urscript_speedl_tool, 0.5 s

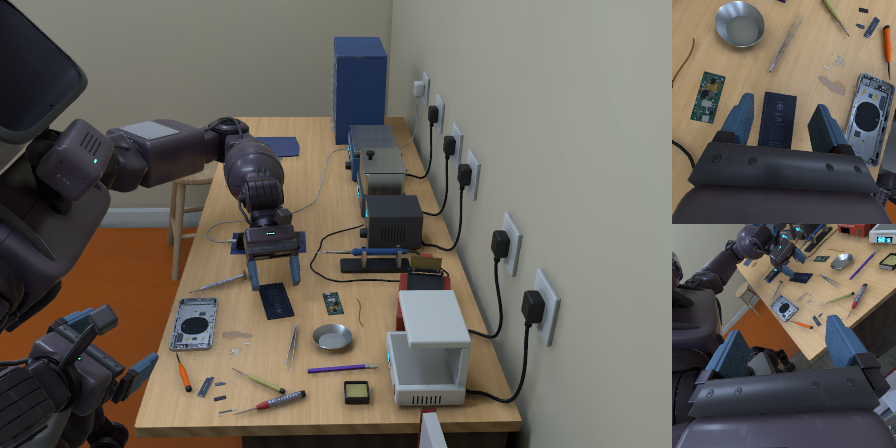R -280 538 665, 32 25 91, 84 38 -40, 94. L -107 684 1045, 18 69 -70, -96 -1 -26, 68. Camera 744, 1 47 88, 100 -1 0

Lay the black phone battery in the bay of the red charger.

speedl(in_tool([0.000, 0.000, 0.000, 0.00, 0.00, 0.00]), a=5) # right
rq_move(0) # right
speedl(in_tool([-0.034, 0.004, 0.072, -0.01, -0.01, 0.01]), a=5) # left
rq_move(71) # left
